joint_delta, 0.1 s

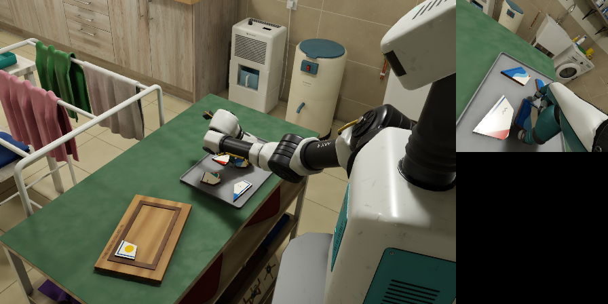R joints 30 35 37 -6 -80 103, 355 -671 24, 0 0 -100, -55 -83 0, 47, tips 15 4 124, 15 90 126, 7 43 74, -10 40 66, -21 39 60. Torso joints 458. Base. Camera 135 444 909, 19 -78 -60, -96 -27 4

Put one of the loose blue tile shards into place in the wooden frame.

R507496479493515503499t500500500i500500500m500500500r500500500l500500499 B500500500
